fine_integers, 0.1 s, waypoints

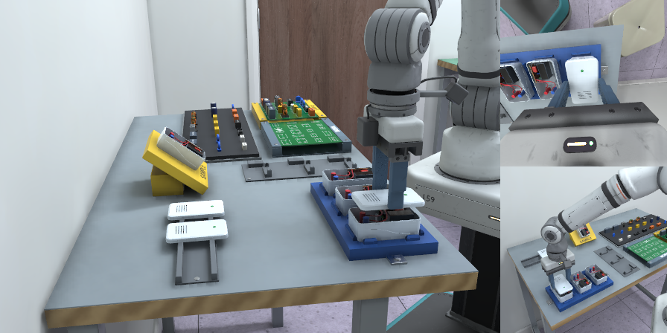R 533 79 906, -1 0 -100, 59 80 0, 55. Camera 1133 454 1200, -62 -70 -34, -74 67 -3
53285,7903,90577,-9813,-29783,28,5524

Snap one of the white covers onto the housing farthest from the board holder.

53489,7728,88238,-9850,-29871,7,4861
